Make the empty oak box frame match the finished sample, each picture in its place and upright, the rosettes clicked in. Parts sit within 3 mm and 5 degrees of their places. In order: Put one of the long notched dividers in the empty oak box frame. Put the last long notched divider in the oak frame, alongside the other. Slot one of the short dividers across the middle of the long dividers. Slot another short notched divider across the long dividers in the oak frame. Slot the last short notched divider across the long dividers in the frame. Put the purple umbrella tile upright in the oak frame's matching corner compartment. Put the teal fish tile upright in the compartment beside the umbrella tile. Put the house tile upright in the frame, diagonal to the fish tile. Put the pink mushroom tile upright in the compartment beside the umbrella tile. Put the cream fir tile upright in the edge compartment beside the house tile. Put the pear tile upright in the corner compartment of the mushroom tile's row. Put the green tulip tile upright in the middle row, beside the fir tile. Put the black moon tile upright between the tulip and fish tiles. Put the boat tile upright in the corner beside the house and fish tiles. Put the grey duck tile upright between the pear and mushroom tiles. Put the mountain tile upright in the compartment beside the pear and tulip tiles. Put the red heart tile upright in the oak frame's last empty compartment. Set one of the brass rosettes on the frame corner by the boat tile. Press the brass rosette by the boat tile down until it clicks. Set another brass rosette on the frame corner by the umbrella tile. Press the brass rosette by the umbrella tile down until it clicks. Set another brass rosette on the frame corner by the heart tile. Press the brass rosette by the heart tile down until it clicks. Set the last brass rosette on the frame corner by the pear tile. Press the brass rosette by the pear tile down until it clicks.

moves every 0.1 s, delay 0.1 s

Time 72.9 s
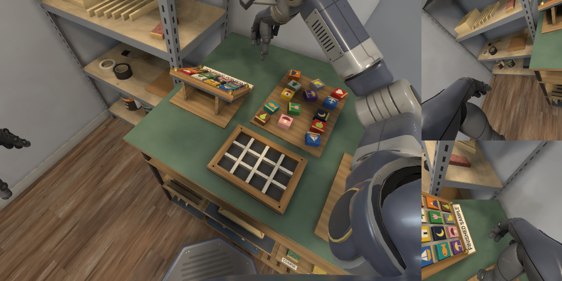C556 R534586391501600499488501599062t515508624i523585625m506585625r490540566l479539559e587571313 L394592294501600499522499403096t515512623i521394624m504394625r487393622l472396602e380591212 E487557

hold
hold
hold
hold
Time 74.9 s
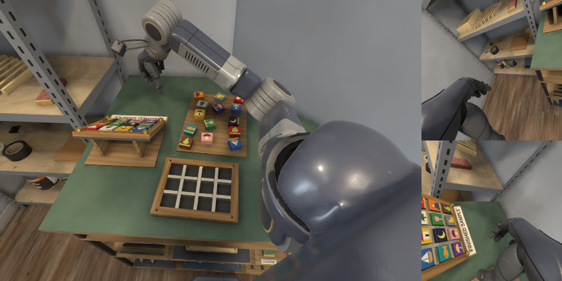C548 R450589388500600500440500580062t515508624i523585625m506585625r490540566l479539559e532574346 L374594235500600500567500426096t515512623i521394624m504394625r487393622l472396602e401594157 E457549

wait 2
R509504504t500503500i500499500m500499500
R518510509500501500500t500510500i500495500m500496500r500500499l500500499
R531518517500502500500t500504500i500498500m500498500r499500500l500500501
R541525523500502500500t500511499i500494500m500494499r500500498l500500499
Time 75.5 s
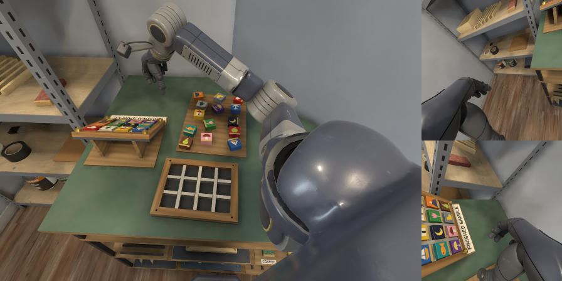C548 R453591390500600500441500581057t515511624i523584625m506584625r490540566l479539559e534576346 L375594235500600500567500426096t515512623i521394624m504394625r487393622l472396602e401594157 E457549

R547529526500503500500t500497500i501500500m500499500r500500501l500500501e530518488
R549530527500503500500i500501500e529517486
R550530528500503500500m500502501r500500501e525517485
R550531528500503500500i500501500e521516485
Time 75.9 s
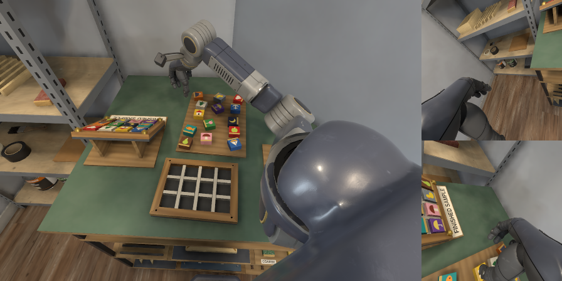C548 R472603401500600500444500583052t515514624i524581625m506581625r490540566l479539560e546584340 L374594235500600500567500426096t515512623i521394624m504394625r487393622l472396602e401594157 E457549

R549531527501503500500e518513487
R548531526e514511488
R543533523500502500500e509511490
R534535519500502500500e504511492
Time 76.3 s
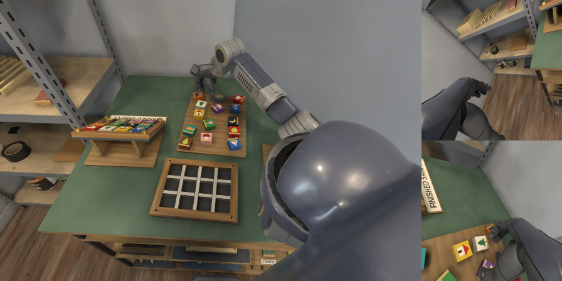C548 R494617414500600500447500585055t515512624i524582625m506582626r490540566l478539560e555590334 L374594235500600500567500426096t515512623i521394624m504394625r487393622l472396602e401594157 E457549

R519531510e501510494
R507522503501501500500
R501511499
R500503499
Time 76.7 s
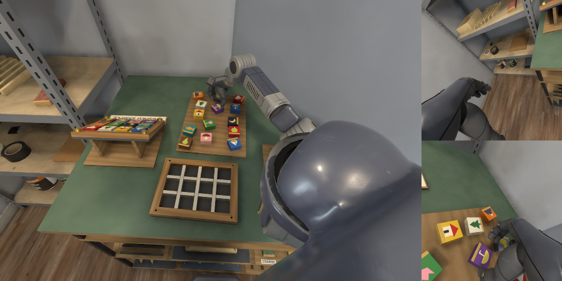C548 R504631419500600500449500586055t515512624i524582625m506582626r490540566l478539560e556594331 L374593235500600500567500426096t515512623i521394624m504394625r487393622l472396602e400593157 E457549

hold
hold
R500507498t500505500i500496500m500495500
R501514498t500506500i500495500
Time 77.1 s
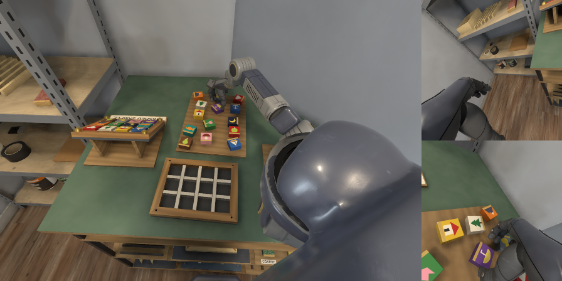C548 R504632419500600500449500586055t515512624i524582625m506582626r490540566l478539560e555595331 L374594235500600500567500426096t515512623i521394624m504394625r487393622l472396602e400593157 E457549

R501513499500501500500i500495500m500495500
R500507499t500504500i500495500m500494500
Rt500504500i500495500m500495500
Ri500495500m500494500
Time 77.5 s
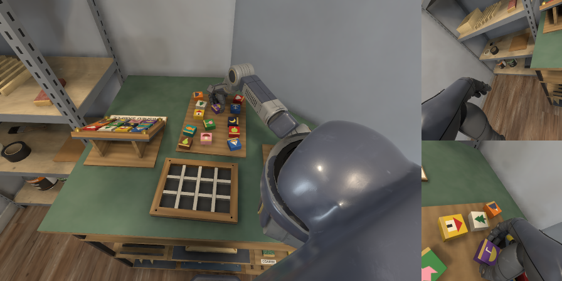C548 R504637419500600500450500587042t515518624i524575625m506575626r490540566l478539560e555597329 L374594235500600500567500426096t515512623i521394624m504394625r487393622l472396602e400593157 E457549

Rt500499500i500495500m500499500
Rt500502500i500499500m500499499
Rt500507499i500499500m500497499r500500498l500500499
Rt501513498i499497499m500495498r500500497l501500497
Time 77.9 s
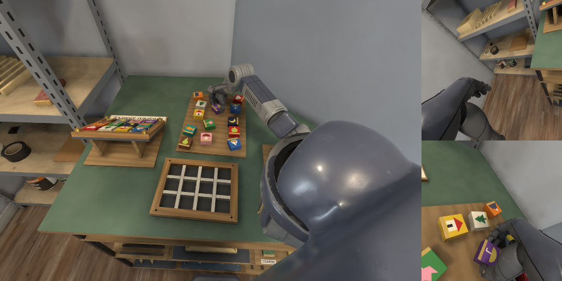C548 R504637419500600500450500587040t515518625i524572626m506573625r490540566l478539560e555597329 L374594235500600500567500426096t515512623i521394624m504394625r487393622l472396602e400593157 E457549

Ri499496499m500494498r500500497
Rt501512498i499494499m500493498r500500497l501501497
Rr500500497l501500497
R501498499r500500497l501500498
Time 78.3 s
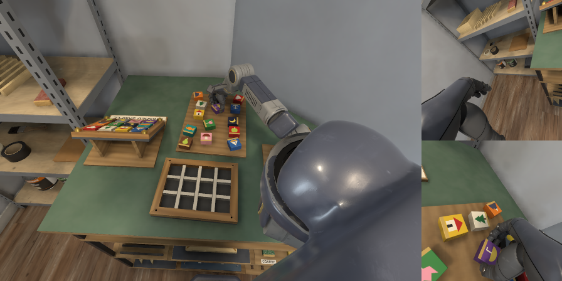C548 R504637419500600500450500587038t515520624i523572625m506572625r490540562l479540556e555597329 L374594235500600500567500426096t515512623i521394624m504394625r487393622l472396602e400593157 E457549

R501488499t500512498r500500497l500500498
R499476497
R494468483500498500500r500501497l500500498
R489466466500496500500e513498494
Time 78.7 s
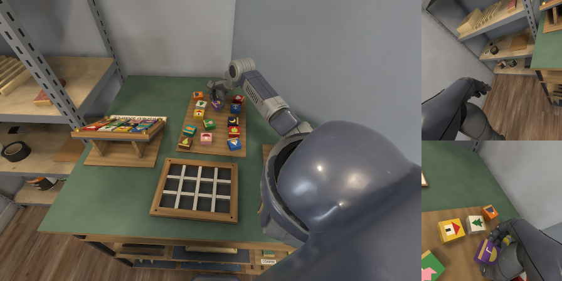C548 R503630417500600500450500587038t515520624i523572625m506572625r490540559l479540554e555596330 L374594235500600500567500426096t515512623i521394624m504394625r487393622l472396602e400593157 E457549

R483478450500495500500l500501498e514507486
R478493439499493500500e511516480
R476500435499491500500r500501499e507520478
R476500434499490500500e505519479
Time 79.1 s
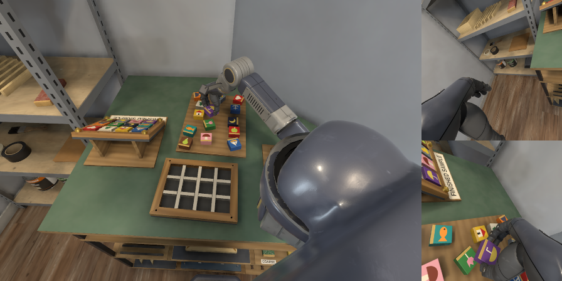C548 R495623395500600501442499581038t515520624i523572625m506572625r490541557l478541552e561599324 L374594235500600500567500426096t515512623i521394624m504394625r487393622l472396602e401594157 E457549

R476500434499489500500r499501499l500501499e503517480
R476501434499487500500e501516482
R476500434499485500500e499514485
R477500434499483500500t501512498r500501499e497512487
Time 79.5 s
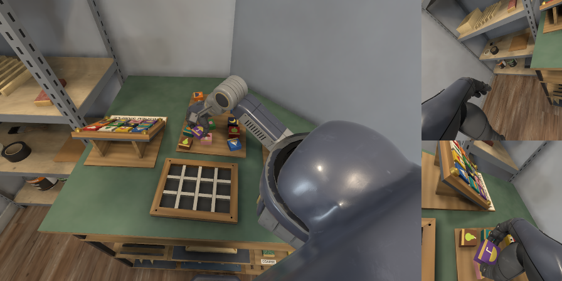C548 R484623367500600501429499570038t515520624i523572625m506572625r490542556l478542551e563607315 L374594235500600500567500426096t515512623i521394624m504394625r487393622l472396602e401594157 E457549

R477500435499481500500e496509490
R476500435499478500500e495507494
R476500434499476500500e493505499
R477501435499474500500e491504504
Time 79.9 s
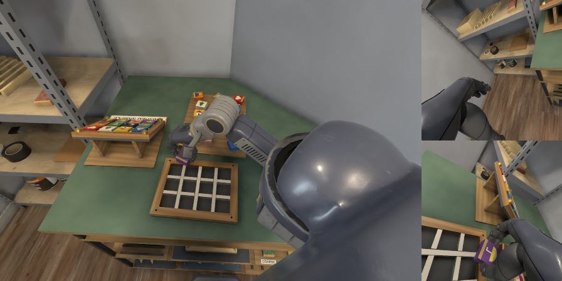C548 R473623339500600501411500545038t515520624i523572625m506572625r490543556l478542551e561612310 L374594235500600500567500426096t515512623i521394624m504394625r487393622l472396602e401594157 E457549

R479503439499475500500e488504506
R481506446499478500500e487504505
R488513465499486500500e494505496
R496518485
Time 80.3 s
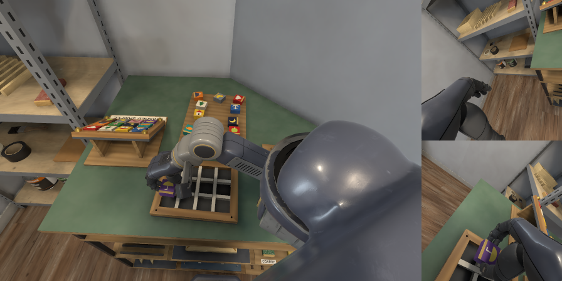C548 R464625314500600500401500512038t515520624i523572625m506572625r490543556l478542551e557614312 L374594235500600500567500426096t515512623i521394624m504394625r487393622l472396602e401594157 E457549

R500512497500499501500
hold
R501500500
hold
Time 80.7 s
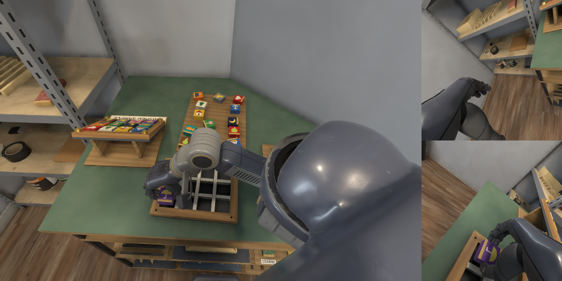C548 R463629312500600500401500510038t515520624i523572625m506572625r490543556l478542551e557615308 L374594235500600500567500426096t515512623i521394624m504394625r487393622l472396602e401594157 E457549

hold
hold
R502500500
hold
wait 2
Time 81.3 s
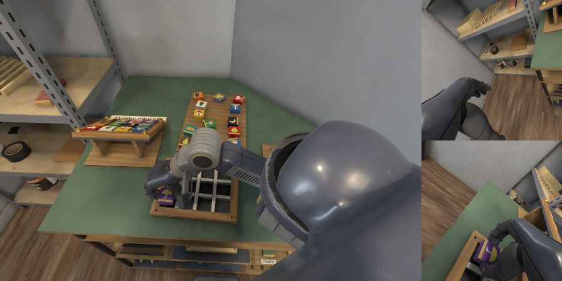C548 R464630312500600500401500510038t515520624i523572625m506572625r490543556l478542551e558615308 L374594235500600500567500426096t515512623i521394624m504394625r487393622l472396602e401594157 E457549

R501504500498499500500
R500507500497499500500
R500508500
R501507499
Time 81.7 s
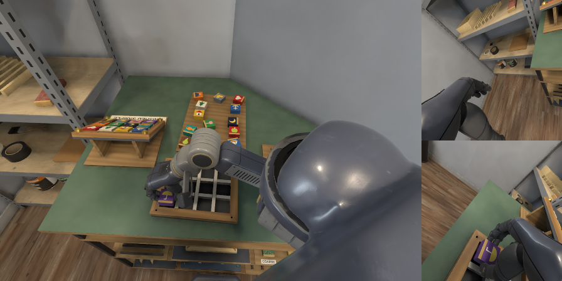C548 R463632312500600498400500509038t515520624i523572625m506572625r490543556l478542551e558616307 L374594235500600500567500426096t515512623i521394624m504394625r487393622l472396602e401594157 E457549

R501507499
R501506500500500500500
hold
R501501500
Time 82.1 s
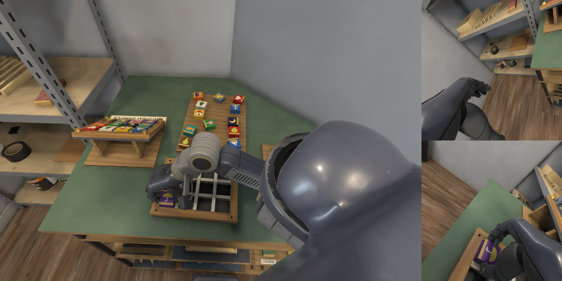C548 R463635313500600497400500509038t515520624i523572625m506572625r490543556l478542551e559616305 L374594235500600500567500426096t515512623i521394624m504394625r487393622l472396602e401594157 E457549

R501500499
hold
Rt500509498i500496499m500496499
R501499500t500503500i500499500m500498500
R501498500t500499500i500501500m500501500
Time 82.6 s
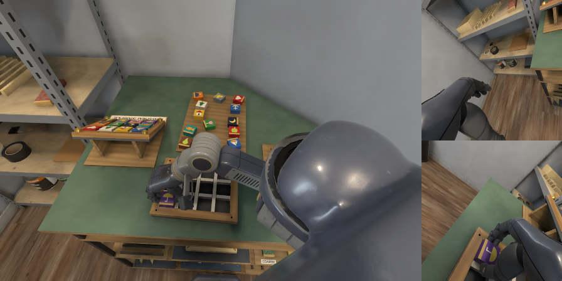C548 R463635312500600497400500509038t515519624i524572625m506572625r490543556l478542551e559616305 L374594235500600500567500426096t515512623i521394624m504394625r487393622l472396602e401594157 E457549

Rt500498500i500502500m500502500
R501498499t500497500i500504500m500503500
R501497499t500496500i500505500m500504500
R501494500t500494500i500508500m500508500r500500503l500499504
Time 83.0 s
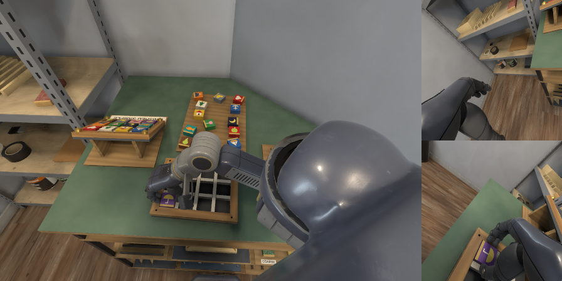C548 R464634312500600497400500509044t515516624i524575625m506575625r490543556l478542551e559616305 L374594235500600500567500426096t515512623i521394624m504394625r487393622l472396602e401594157 E457549

R501486500i500506500r500499503l500499503
R504478502r500498507l501498506
R520477512500501500500r500499504l501499503
R536481525500502500500r500500504l500500503
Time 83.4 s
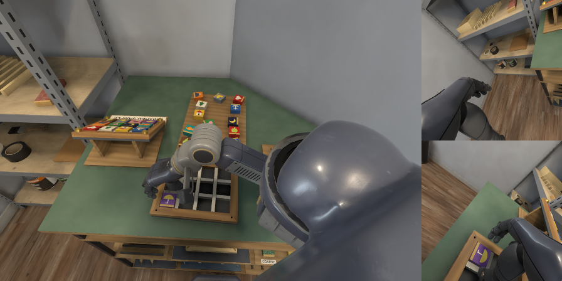C548 R465627313500600497400500509056t515511624i524582625m506582625r490541561l478540556e558615309 L374594235500600500567500426096t515512623i521394624m504394625r487393622l472396602e401594157 E457549

R544489538500503500500r500500502l500500502
R542496548500504500500r500500502
R531500557501506500500r500500502
R517501563501507499500r500500502l501500501
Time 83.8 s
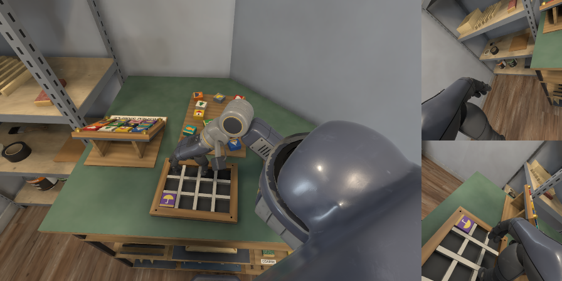C548 R482623332499600498401500515056t515511624i524582625m506582625r490541564l478540558e568611304 L374594235500600500567500426096t515512623i521394624m504394625r487393622l472396602e400594157 E457549

R502500565501508499500e496483531
R492500565501509500500r500499501e489482536
R485500565501509500500e482482538
R482501563502508500500e478481537
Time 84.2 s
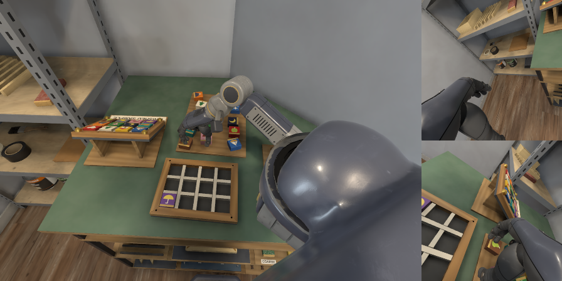C548 R483623361500600498404500527056t515511624i524582625m506582625r490540566l479540559e567604314 L374594235500600500567500426096t515512623i521394624m504394625r487393622l472396602e400594157 E457549

R482506557502508500500
R485513548502507500500
R491519529501504500500
R496520510501502500500
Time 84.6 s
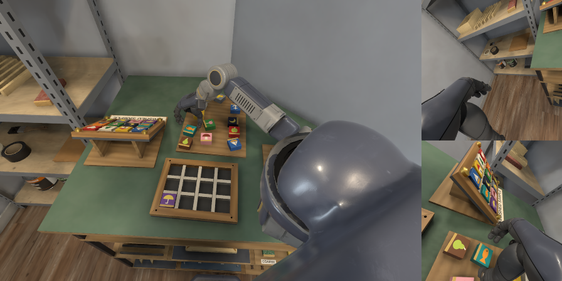C548 R476627384500600499407500537056t515511624i524582625m506582625r490540566l479540559e558597328 L374594235500600500567500426096t515512623i521394624m504394625r487393622l472396602e401594157 E457549

R499513500
R500505498
hold
hold
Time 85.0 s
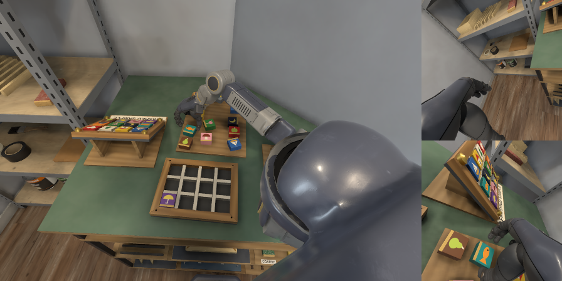C548 R475632385500600500407500538056t515511624i524582625m506582625r490540566l479540559e556599328 L374594235500600500567500426096t515512623i521394624m504394625r487393622l472396602e401594157 E457549

hold
hold
R500499499
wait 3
R500507499500499500500t500505500i500495500m500495500
R501514499500497500500
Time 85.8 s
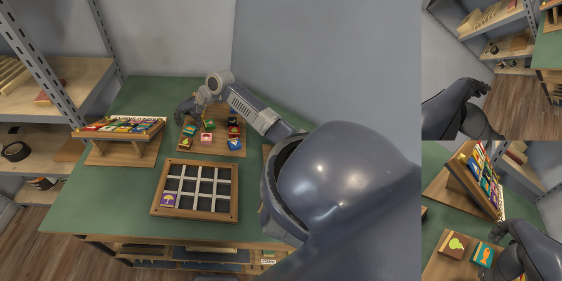C548 R475632385500600500407500538056t515511624i524582625m506582625r490540566l479540559e556600327 L374594235500600500567500426096t515512623i521394624m504394625r487393622l472396602e401594157 E457549

R501513499t500505500i500495500m500495500
R500507499t500504500i500495500m500495500
Rt500504500i500495500m500495500
R501500499t500504500i500495500m500495500
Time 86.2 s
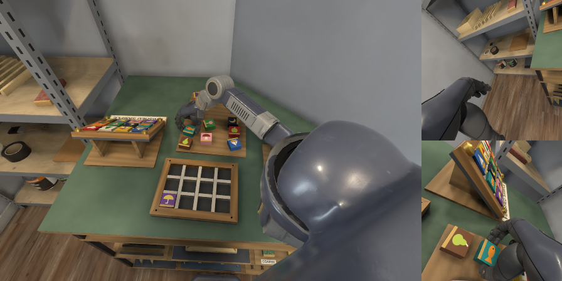C548 R475637385500600500406500535043t515517624i524575625m506575625r490540566l479540559e555602326 L374594235500600500567500426096t515512623i521394624m504394625r487393622l472396602e401594157 E457549

Rt500504500i500495500m500495500
Rt500501500i500499500m500499500
Rt500505499i500498499m500498499r500500499
Rt501510498i499496499m500497498r500500497l500500498
Rt501512498i499495499m500495498
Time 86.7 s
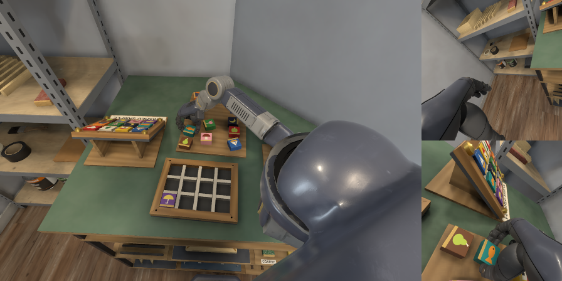C548 R475637385500600500406500535039t515518624i524572625m506572625r490540565l479540559e555602326 L374594235500600500567500426096t515512623i521394624m504394625r487393622l472396602e401594157 E457549

Rr500500497l501500497
Rt500511498i500493499m500494499r500500497
R500498500l501501498
R500489500r500500497l500500498e502493504
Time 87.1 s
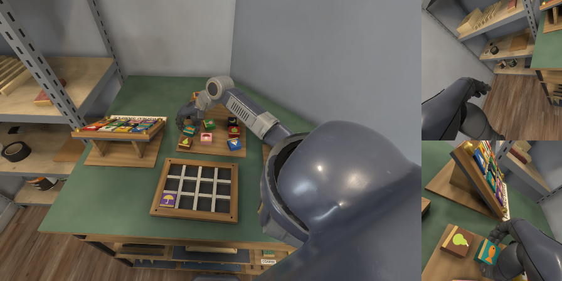C548 R475637385500600500406500535038t515519624i524572625m507572625r490540562l479540556e555602326 L374594235500600500567500426096t515512623i521394624m504394625r487393622l472396602e401594157 E457549

R500479497e504490506
R499470486500498500500t501512498i499494499r500501497l500500498e506490505
R496465473500497500500
R494476456500495500500
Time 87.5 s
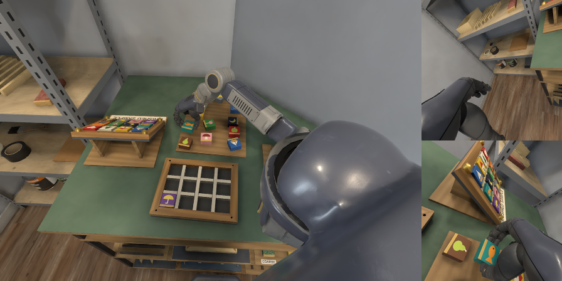C548 R474627381500600500406500534038t515519624i524572625m507572625r490540559l479540553e556598328 L374594235500600500567500426096t515512623i521394624m504394625r487393622l472396602e401594157 E457549

R491491443500493500500r500501498l500501498
R490499438500492500500e507513485
R490500437500492500500e505511486
R490500438499492500500r499501499l500501499e502511488
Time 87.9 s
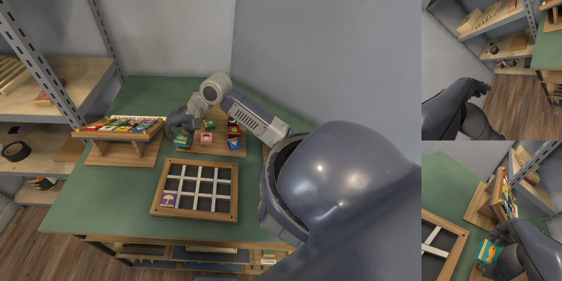C548 R470623357500600501403500524038t515519624i524572625m507572625r490541557l478541551e560601323 L374594235500600500567500426096t515512623i521394624m504394625r487393622l472396602e401593157 E457549

R490501439499492500500
R491504443499492500500
R493507451499494500500
R496513470500496500500
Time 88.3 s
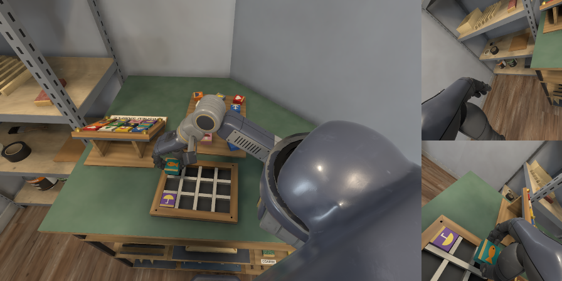C548 R466624331500600500401500512038t515519624i524572625m507572625r490542556l478542551e560607318 L374594235500600500567500426096t515512623i521394624m504394625r487393622l472396602e401594157 E457549

R499516488
R500511497
hold
R501500500
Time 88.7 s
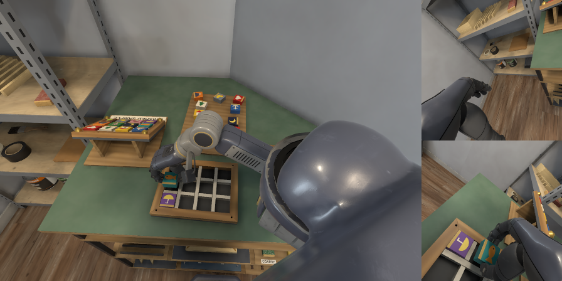C548 R465629326500600500401500510038t515519624i524572625m507572625r490542556l478542551e559611313 L374594235500600500567500426096t515512623i521394624m504394625r487393622l472396602e401594157 E457549

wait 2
Rt502512498r500501500
R501502499499500500500
R502505499498500500500
R502507499
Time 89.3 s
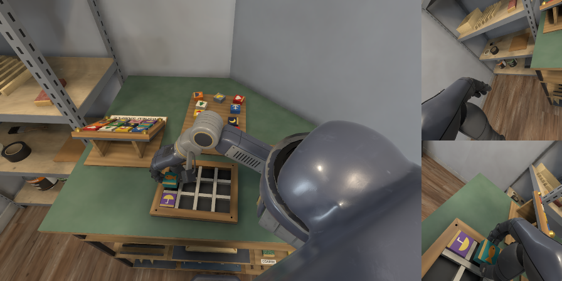C548 R465630326500600500401500510038t516519624i524572625m507572625r490543556l478542551e559611313 L374594235500600500567500426096t515512623i521394624m504394625r487393622l472396602e401594157 E457549

R501508499499501500500e503501496
R501507500
R501507500
R501505499
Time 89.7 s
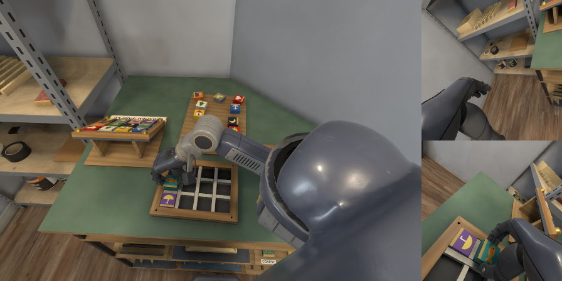C548 R465633326500600498401500511038t516519624i524572625m507572625r490543556l478542551e560612311 L374594235500600500567500426096t515512623i521394624m504394625r487393622l472396602e401594157 E457549

R501502499
hold
hold
Rt500506499i500497499m500497499
R501498500t499500500i500499500m500499500
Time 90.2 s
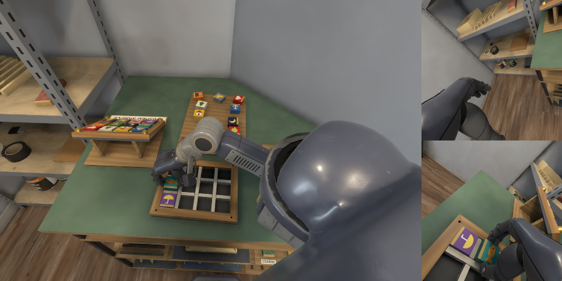C548 R465635326500600498401500511038t516519624i524572625m507572625r490543556l478542551e561613310 L374594235500600500567500426096t515512623i521394624m504394625r487393622l472396602e401594157 E457549

Rt500498500i500502500m500502500
R501498499t500498500i500503500m500503500
R501497499t500497500i500504500m500504500
R501494500t500493500i500509500m500509500r500499502l500499501
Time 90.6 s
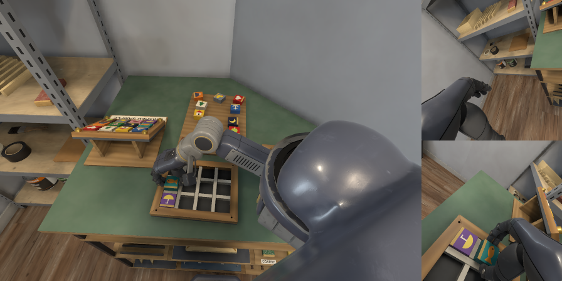C548 R465634326500600498401500511042t515517624i524574625m507574625r490543556l478542551e561613310 L374594235500600500567500426096t515512623i521394624m504394625r487393622l472396602e401594157 E457549

R501486500t500495500r500497503l501497503
R501478504i500505500r500498506l500499504
R505477523r500499504l500499503
R510481544l501499506
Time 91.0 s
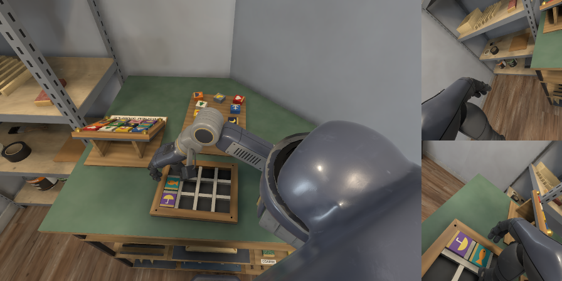C548 R465627328500600498401500511056t515512624i524582625m507582625r490540560l478540554e560610314 L374594235500600500567500426096t515512623i521394624m504394625r487393622l472396602e401594157 E457549

R514489557r500500502
R515496564r500500502e503482516
R515499566501500501500r500500502e500482517
R515500566r500500502e496483518
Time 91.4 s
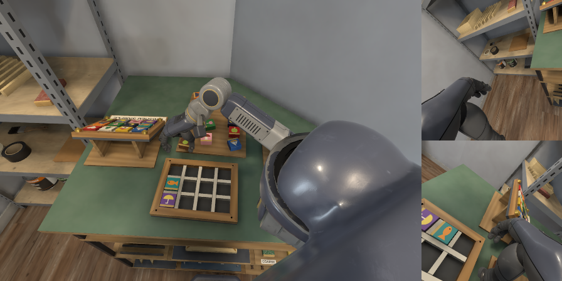C548 R471623354500600498401500511056t515511624i524582625m507583625r490540563l479539559e561603322 L374594235500600500567500426096t515512623i521394624m504394625r487393622l472396602e401594157 E457549

R515500566501501500500r500500502e491482520
R515499566r500500502e487480522
R515499566e483478523
R515501565502500500500e479476523
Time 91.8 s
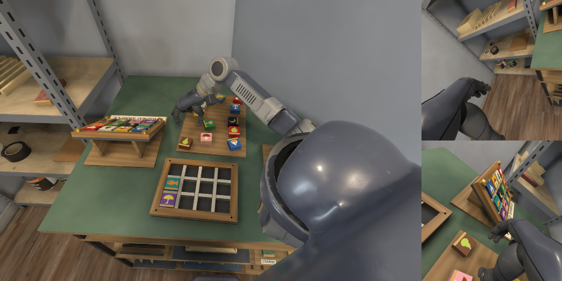C548 R477623383500600498401500511056t515511624i524582625m507583625r490540566l479539559e557594331 L374594235500600500567500426096t515512623i521394624m504394625r487393622l472396602e401593157 E457549

R514506559
R512512551
R508518531
R503521512501501499500
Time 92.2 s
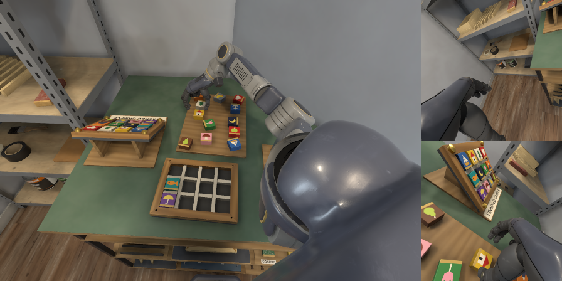C548 R483627407499600499401499511056t515511624i524582625m507583625r490540566l479539559e546584340 L374594235500600500567500426096t515512623i521394624m504394625r487393622l472396602e401594157 E457549

R502515502
hold
R501501498
hold
